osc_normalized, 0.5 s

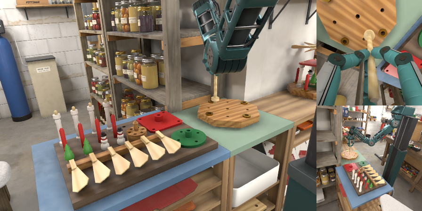R 530 -192 999, -1 0 -100, -19 98 1, 5, tips 0 -8 152, 11 6 152, -11 6 152. Base. Camera -216 317 1213, 88 -30 -36, -35 -94 -6

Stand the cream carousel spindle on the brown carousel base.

[-0.042, -0.311, -0.089, -0.001, -0.003, -0.109, 0.90, 0.000, 0.000, 0.000, 0.000, 0.000, 0.000, 0.000, 0.000, 0.000, 0.000, 0.000, 0.000]
